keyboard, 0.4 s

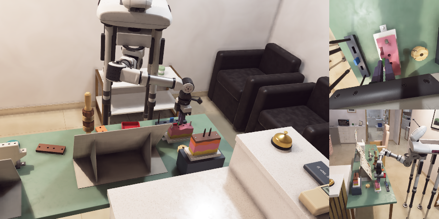R 203 962 1369, 0 100 0, 35 0 -94, 7. Base. Camera 1061, 7 55 83, 99 -12 0

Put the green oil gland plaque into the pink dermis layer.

> f6 z12
